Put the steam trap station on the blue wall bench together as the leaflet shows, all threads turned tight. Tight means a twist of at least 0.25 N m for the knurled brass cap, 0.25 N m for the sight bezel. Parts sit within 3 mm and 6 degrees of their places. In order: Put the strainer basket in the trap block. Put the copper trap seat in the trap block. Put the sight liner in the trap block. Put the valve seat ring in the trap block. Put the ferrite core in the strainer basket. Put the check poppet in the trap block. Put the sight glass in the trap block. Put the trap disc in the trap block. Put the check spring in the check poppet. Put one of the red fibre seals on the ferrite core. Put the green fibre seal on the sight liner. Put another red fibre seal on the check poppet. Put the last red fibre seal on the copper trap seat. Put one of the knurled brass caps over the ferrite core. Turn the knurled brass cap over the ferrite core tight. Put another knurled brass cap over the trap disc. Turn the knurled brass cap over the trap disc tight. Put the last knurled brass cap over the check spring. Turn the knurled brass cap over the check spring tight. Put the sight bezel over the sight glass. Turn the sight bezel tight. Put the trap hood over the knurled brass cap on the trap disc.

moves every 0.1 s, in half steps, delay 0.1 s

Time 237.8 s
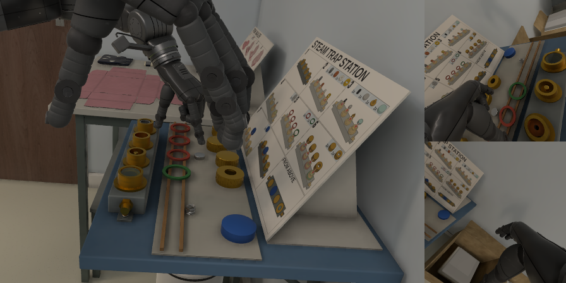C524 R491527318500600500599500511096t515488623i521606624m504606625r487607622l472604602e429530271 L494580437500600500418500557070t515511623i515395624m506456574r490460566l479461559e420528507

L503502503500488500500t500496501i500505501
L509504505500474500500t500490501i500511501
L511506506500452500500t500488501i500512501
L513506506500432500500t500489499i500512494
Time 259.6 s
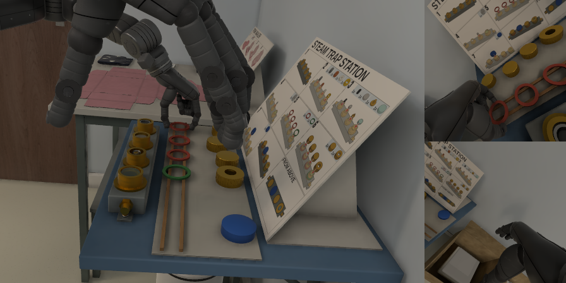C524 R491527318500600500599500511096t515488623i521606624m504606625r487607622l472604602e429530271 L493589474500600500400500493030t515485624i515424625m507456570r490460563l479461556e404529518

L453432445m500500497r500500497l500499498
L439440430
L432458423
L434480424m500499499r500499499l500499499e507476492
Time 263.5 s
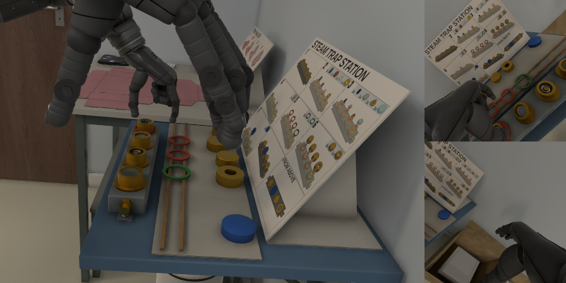C524 R491526318500600500599500511096t515488623i521606624m504606625r487607622l472604602e429530271 L483574439499600500402499520044t515494624i515413626m507457573r490461563l478459556e415520509

L553514408498544499500r500500502l500500502
L549528415499542497500r500499502l501502503
L540538429499538497500e553520452
L525542454499526497500l500501501
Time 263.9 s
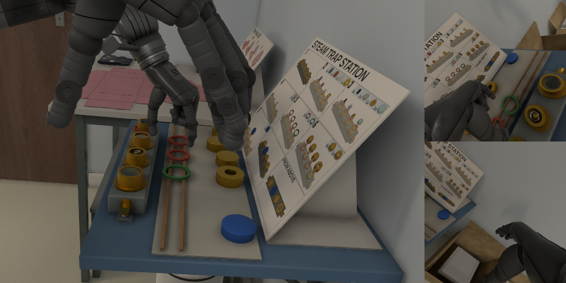C524 R492527318500600500599500511096t515488623i521606624m504606625r487607622l472604602e429530271 L493579421500600500412500547045t515494624i515413626m507457574r490460566l479461559e427523498

L512536476498514499500
L502522494m499500501
L499508502
Ll501500500
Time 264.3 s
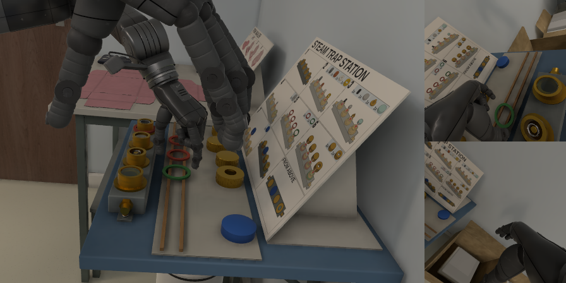C524 R491527318500600500599500511096t515488623i521606624m504606625r487607622l472604602e429530271 L495585418500600499415500553045t515494624i515413626m506457574r490460566l478461559e430526496

hold
hold
L497518501
L497536501
L497542501
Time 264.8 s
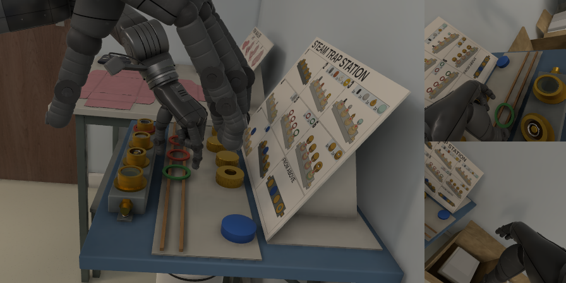C524 R491527318500600500599500511096t515488623i521606624m504606625r487607622l472604602e429530271 L495587418500600500415500553045t515494624i515413626m506457574r490460566l479461559e431528496

L499528502
L497514501
L497504501
hold
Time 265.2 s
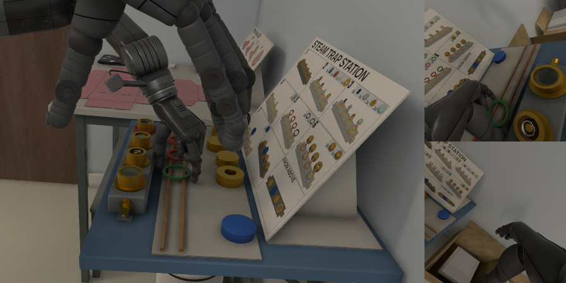C524 R491527318500600500599500511096t515488623i521606624m504606625r487607622l472604602e429530271 L495592418500600499415500553045t515494624i515413626m506457574r490460566l479461559e431530496

hold
hold
L497498501500504500500t500496500i500504500
L497498501500508500500
Lt500496500i500504500
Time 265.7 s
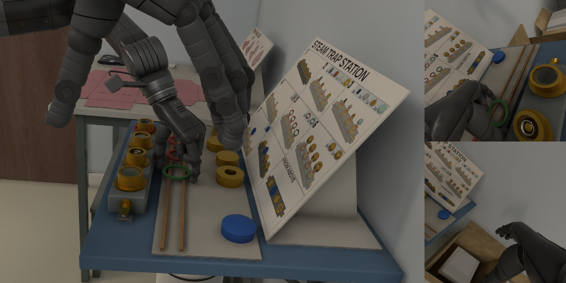C524 R491527318500600500599500511096t515488623i521606624m504606625r487607622l472604602e429530271 L495592418499600500416500555041t515491624i515415626m506457574r490460566l479461559e431530496

L499498504t500496500i500504500
Lt500496500i500504500
Lt500496500i500505500
L497498501t500497500i500505500
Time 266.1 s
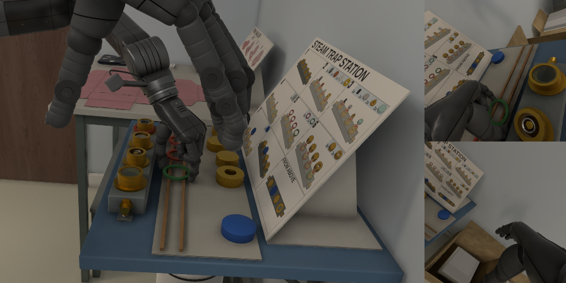C524 R491527318500600500599500511096t515488623i521606624m504606625r487607622l472604602e429530271 L495592418500600499417500556035t515487624i515419626m506457574r490460566l479461559e431530496

Lt500501500i501500500
Lt501497500i501504500m500500499r500500499l500500499
L497494501t501495500i501505500m501500497r500500497l500500498
L497478501500496500500t500494499i500506499l500500497
L494456498501494498500t500494499i500506499m500500497r500500497e497470495
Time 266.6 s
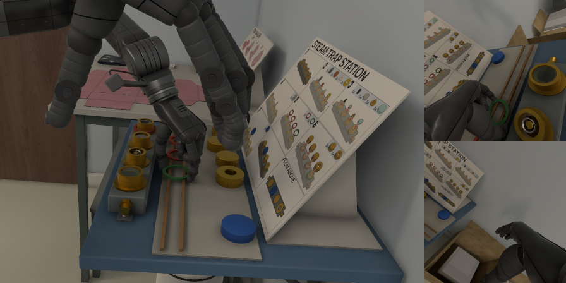C524 R491527318500600500599500511096t515488623i521606624m504606625r487607622l472604602e429530271 L495592418499600500417500555033t515487625i515420626m506456572r490460564l479461558e431530496

L487436487501494498500m500500497r500500497l500500498
L477430474t500494500m500500497l500499498
L465438459m500500497r499499498
L454454447
